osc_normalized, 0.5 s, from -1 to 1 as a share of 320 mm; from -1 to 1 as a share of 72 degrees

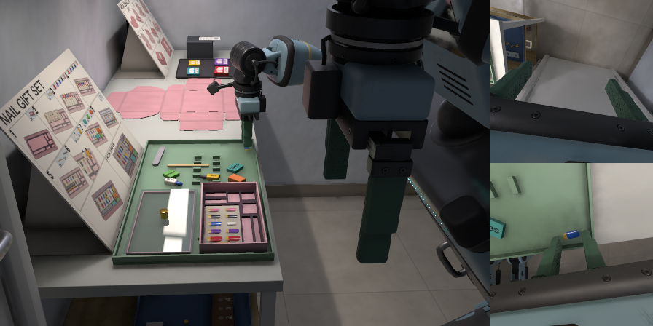R 427 -512 34, 0 0 -100, 7 -100 0, 31. L 387 261 332, 0 0 -100, 0 100 0, 110. Base. Camera 494 582 536, -5 -88 -46, -100 5 2

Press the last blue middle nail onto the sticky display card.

[-0.002, 0.003, -0.045, 0.002, -0.002, 0.015, 0.44, 0.000, 0.000, 0.000, 0.000, 0.000, 0.000, -1.00, 0.000, 0.000, 0.000]
